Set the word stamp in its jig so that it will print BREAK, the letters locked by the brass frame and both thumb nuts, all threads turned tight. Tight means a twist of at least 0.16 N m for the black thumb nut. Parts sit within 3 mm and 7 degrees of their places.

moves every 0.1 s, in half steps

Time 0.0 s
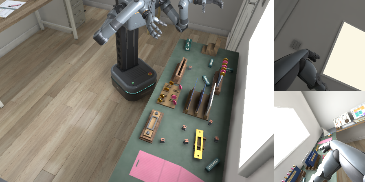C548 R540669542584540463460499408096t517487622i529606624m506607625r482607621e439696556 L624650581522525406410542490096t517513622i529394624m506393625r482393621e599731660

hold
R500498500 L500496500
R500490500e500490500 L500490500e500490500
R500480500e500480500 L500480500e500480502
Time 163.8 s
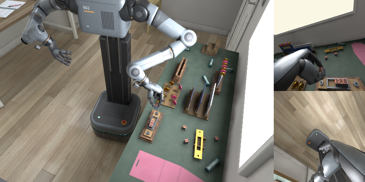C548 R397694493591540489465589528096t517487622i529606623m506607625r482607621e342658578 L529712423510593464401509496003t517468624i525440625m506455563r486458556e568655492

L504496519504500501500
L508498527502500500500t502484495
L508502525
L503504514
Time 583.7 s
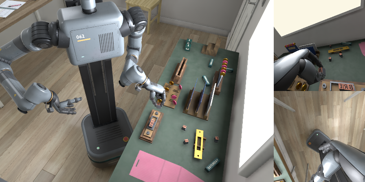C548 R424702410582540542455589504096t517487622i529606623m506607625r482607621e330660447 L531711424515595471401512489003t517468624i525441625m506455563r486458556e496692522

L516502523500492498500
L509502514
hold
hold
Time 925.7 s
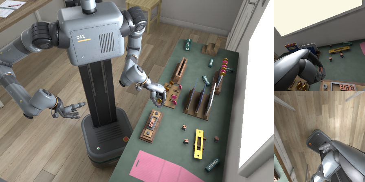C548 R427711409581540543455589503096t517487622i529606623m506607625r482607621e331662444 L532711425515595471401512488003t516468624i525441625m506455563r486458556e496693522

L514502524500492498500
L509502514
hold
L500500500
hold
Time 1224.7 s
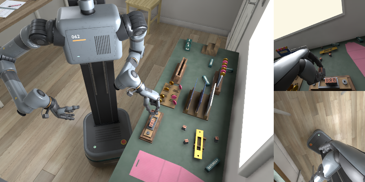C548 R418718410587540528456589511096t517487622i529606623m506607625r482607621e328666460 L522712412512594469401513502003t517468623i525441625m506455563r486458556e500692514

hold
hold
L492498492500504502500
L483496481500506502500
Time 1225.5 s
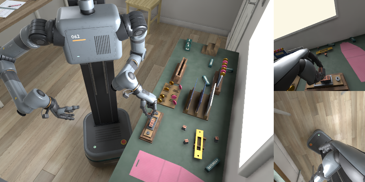C548 R418718410587540528456589511096t517487622i529606623m506607625r482607621e328666460 L518712408510594468401512507003t517468623i525441625m506455563r486458556e503694510

hold
hold
B500500502
B500500512
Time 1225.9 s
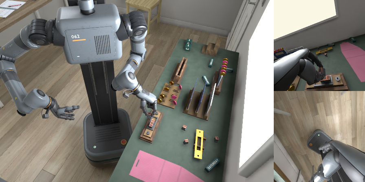C548 R418718410587540528456589511096t517487622i529606623m506607625r482607621e328666459 L518712408510594468401512507003t517468623i525441625m506455563r486458556e503694510

B500500529
R502500500 L502500502 B500500546
B500500553
B500500548
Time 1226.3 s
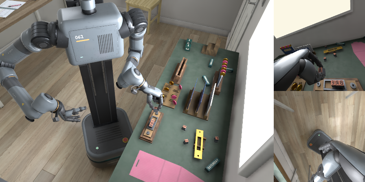C548 R429718408583540540455589505096t517487622i529606623m506607625r482607621e332666446 L528712419514594470401512494003t517468623i525441625m506455563r486458556e499694517

B500500532
hold
hold
L498500498
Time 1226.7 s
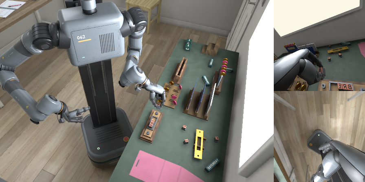C548 R432718408581540543455589503096t517487622i529606623m506607625r482607621e334666440 L530712423515594470401512490003t517468623i525441625m506455563r486458556e497694521

hold
hold
hold
hold
L500500502
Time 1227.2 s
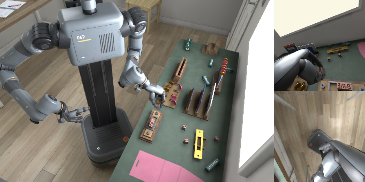C548 R431718408581540543455589503096t517487622i529606623m506607625r482607621e334666440 L530712422515594470401512490003t517468623i525441625m506455563r486458556e497694520

L506498509500498500500
L513496520502494500500
L516498525500492500500
L514502524500492500500
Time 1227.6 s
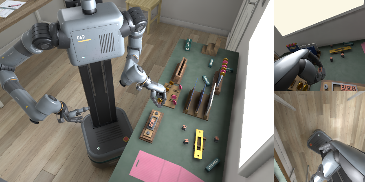C548 R431718407581540543455589503096t517487622i529606623m506607625r482607621e334666440 L533711426516594471402512486003t517468623i525441625m506455563r486458556e497693523

L507502515
hold
hold
hold
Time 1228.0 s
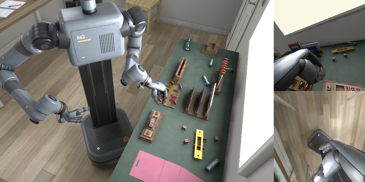C548 R431718407581540543455589503096t517487622i529606623m506607625r482607621e334666440 L534712427516594471402512485003t517468623i525441625m506455563r486458556e496692524

B500500495
B500500480
B500500462
R498500500 L498500498 B500500449
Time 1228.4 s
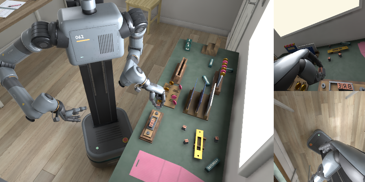C548 R426718408584540537455589507096t517487622i529606623m506607625r482607621e332666446 L529712421514594470401512492003t517468623i525441625m506455563r486458556e498692521

L498500498500500498500 B500500449
R498500500 B500500459
B500500478
hold
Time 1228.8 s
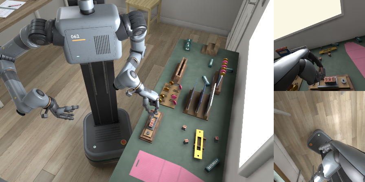C548 R417718411588540528456589511096t517487622i529606623m506607625r482607621e328666460 L521712412512594469401513503003t517468623i525441625m506455563r486458556e503692513

R504500499 L504500501
hold
hold
hold
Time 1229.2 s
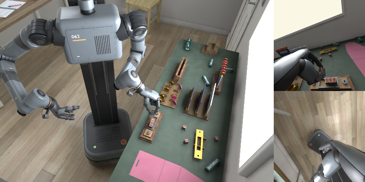C548 R418718410587540528456589511096t517487622i529606623m506607625r482607621e328666459 L522712412512594469401513502003t517468623i525441625m506455563r486458556e502692514

hold
L500500500
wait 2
L492498492500504502500
L484496483500506502500
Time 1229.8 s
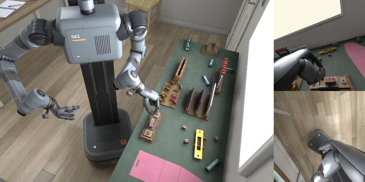C548 R418718410587540528456589511096t517487622i529606623m506607625r482607621e328666459 L521711411511594469401512504003t517468623i525441625m506455563r486458556e502692513

L481500478500508502500
L481502480498508500500
L489502488
hold
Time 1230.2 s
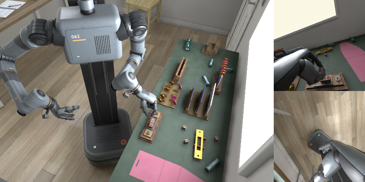C548 R418718410587540528456589511096t517487622i529606623m506607625r482607621e328666459 L518712407509594468401512508003t517468623i525441625m506455563r486458556e502694510

L500500500
hold
B500500502
B500500512
B500500529
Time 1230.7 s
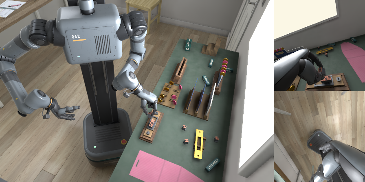C548 R420718410587540530456589510096t517487622i529606623m506607625r482607621e328666458 L519712409510594468401512506003t517468623i525441625m506455563r486458556e502694511

R502500500 B500500546
L502500502 B500500553
B500500548
B500500532
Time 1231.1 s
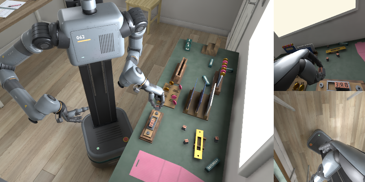C548 R431718407581540542455589504096t517487622i529606623m506607625r482607621e333666442 L530712422514594470401512491003t517468623i525441625m506455563r486458556e497693520

B500500512
L498500498
L498500498
hold
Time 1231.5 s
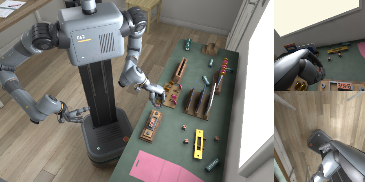C548 R432718407581540543455589503096t517487622i529606623m506607625r482607621e334666440 L530712422515594470401512490003t517468623i525441625m506455563r486458556e497694521

hold
hold
hold
L506498509500496500500
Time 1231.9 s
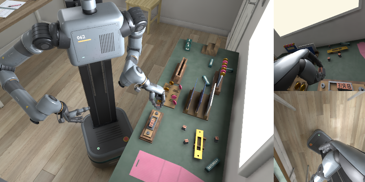C548 R432718407581540543455589503096t517487622i529606623m506607625r482607621e334666440 L530712422515594470401512490003t517468623i525441625m506455563r486458556e497694521

L513496520502494502500
L516498525502494500500
L514504524500492498500
L509502514
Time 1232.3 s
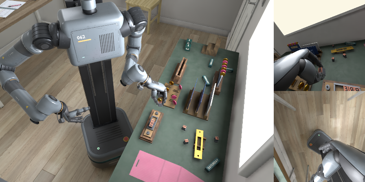C548 R432718408581540543455589503096t517487622i529606623m506607625r482607621e334666440 L533712427516594471402512485003t517468623i525441625m506455563r486458556e496692524

hold
L500500500
hold
B500500498
B500500488
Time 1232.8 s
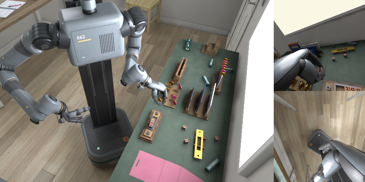C548 R432718407581540543455589503096t517487622i529606623m506607625r482607621e334666440 L534712427517594471402513485003t517468623i525441625m506455563r486458556e496692524

B500500471
R498500500 L498500498 B500500454
B500500447
B500500452
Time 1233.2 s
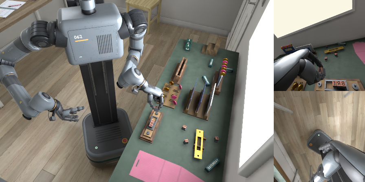C548 R422718409586540533455589509096t517487622i529606623m506607625r482607621e330666453 L526712417513594469401513496003t517468623i525441625m506455563r486458556e500692517

B500500468
hold
R504500499 L504500501
hold
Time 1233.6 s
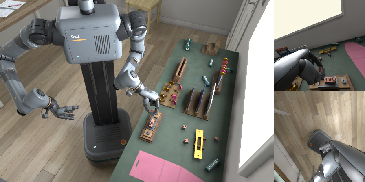C548 R418718410587540528456589511096t517487622i529606623m506607625r482607621e328666460 L522712412511594469401513502003t517468623i525441625m506455563r486458556e502692514

hold
hold
hold
hold
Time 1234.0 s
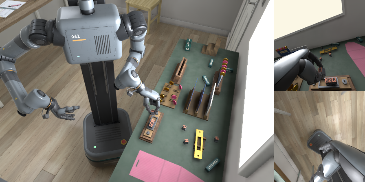C548 R418718410587540528456589511096t517487622i529606623m506607625r482607621e328666459 L522712412511594469401513502003t517468623i525441625m506455563r486458556e502692514

L500500498
L492498492500504500500
L484496483500506502500
L481500480500508502500
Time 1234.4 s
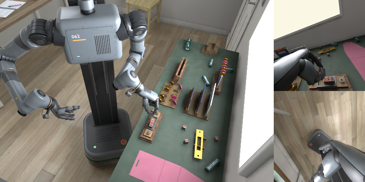C548 R418718410587540528456589511096t517487622i529606623m506607625r482607621e328666459 L520711410510594468401512505003t517468623i525441625m506455563r486458556e501693512

L481502480500508500500
L489502488
hold
L500500500
hold
B500500502
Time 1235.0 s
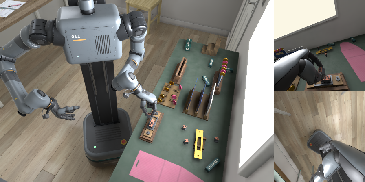C548 R418718410587540528456589511096t517487622i529606623m506607625r482607621e328666459 L518712408509594468401512508003t517468623i525441625m506455563r486458556e501694510

B500500512
B500500529
R502500500 B500500545
B500500552
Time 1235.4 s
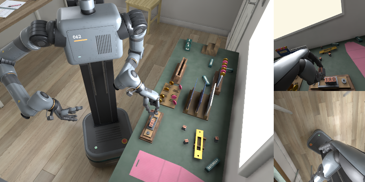C548 R424718409585540535455589508096t517487622i529606623m506607625r482607621e330666451 L523712414512594469401512500003t517468623i525441625m506455563r486458556e499694515

L502500502 B500500546
B500500531
B500500512
L498500498
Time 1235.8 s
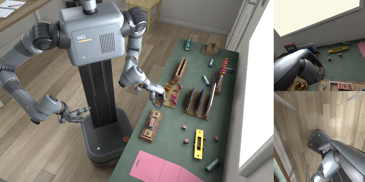C548 R432718407581540543454589503096t517487622i529606623m506607625r482607621e335666439 L531712423514594470401512490003t517468623i525441625m506455563r486458556e496694521

hold
hold
hold
hold
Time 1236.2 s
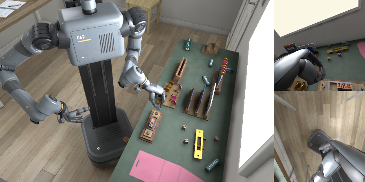C548 R432718407581540543455589503096t517487622i529606623m506607625r482607621e334666440 L530712422514594470401512490003t517468623i525441625m506455563r486458556e496694520

hold
L507498511500498500500
L513496520500494500500
L516500525500492500500
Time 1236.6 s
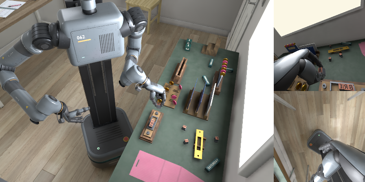C548 R432718407581540543455589503096t517487622i529606623m506607625r482607621e334666440 L531711424515594471401512488003t517468623i525441625m506455563r486458556e496693522

L516502523500492498500
L509502514
hold
hold
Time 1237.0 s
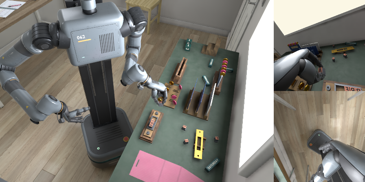C548 R432718407581540543455589503096t517487622i529606623m506607625r482607621e334666440 L534712427517594471402513485003t517468623i525441625m506455563r486458556e495692524

hold
B500500495
B500500480
B500500462
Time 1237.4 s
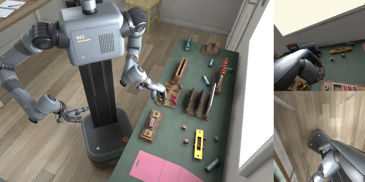C548 R429718408583540540455589505096t517487622i529606623m506607625r482607621e333666442 L532712424516594470401513488003t517468623i525441625m506455563r486458556e496692523

R498500500 L498498498 B500500449
B500500449
R498500500 B500500459
B500500478
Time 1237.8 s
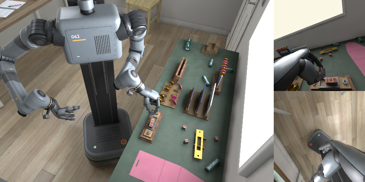C548 R418718410587540528456589511096t517487622i529606623m506607625r482607621e328666458 L522712412512594468401513502003t517468623i525441625m506455563r486458556e501692514

L502502502
R504500499
hold
hold
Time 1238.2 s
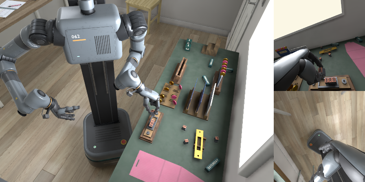C548 R419718410587540528456589511096t517487622i529606623m506607625r482607621e328666459 L522712412511594468401513502003t517468623i525441625m506455563r486458556e501692514

hold
hold
hold
L492498492500504502500
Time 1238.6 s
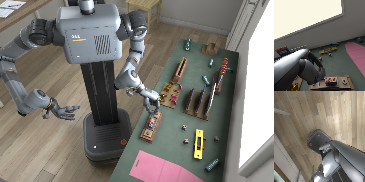C548 R419718410587540528456589511096t517487622i529606623m506607625r482607621e328666459 L522712412511594468401513503003t517468623i525441625m506455563r486458556e501692514

L484496483502506502500
L481498478500506500500
L483502479498508500500
L489504488
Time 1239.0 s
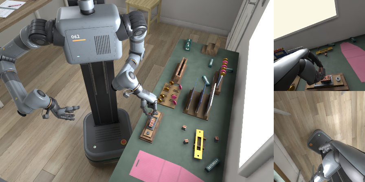C548 R418718410587540528456589511096t517487622i529606623m506607625r482607621e328666459 L518712408509594468401512508003t517468623i525441625m506455563r486458556e501693511

hold
hold
hold
B500500502
B500500512
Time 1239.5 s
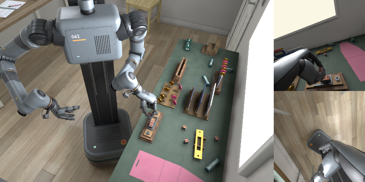C548 R418718410587540528456589511096t517487622i529606623m506607625r482607621e328666459 L518712407509594468401512508003t517468623i525441625m506455563r486458556e501694511

B500500529
R502500500 L502500502 B500500546
B500500553
B500500547
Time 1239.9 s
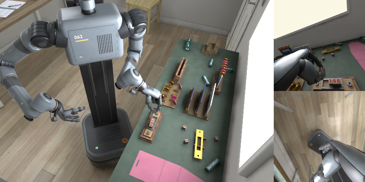C548 R428718408583540538455589506096t517487622i529606623m506607625r482607621e332666446 L527712417513594469401512496003t517468623i525441625m506455563r486458556e497693518

B500500532
L498498500
L498498498
hold
